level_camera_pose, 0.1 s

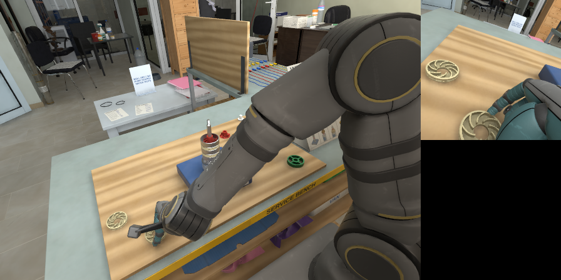R -164 468 322, -41 91 -7, -17 0 98, 30, tips 13 10 105, 13 68 106, 6 37 55. Base. Camera 1273, -4 56 83, 100 7 0
R459617331459591493483500598030t500500500i500500500m500500500 B500500500

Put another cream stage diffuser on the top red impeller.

R459615331459591493483500598015t500509499i501491499m500500498
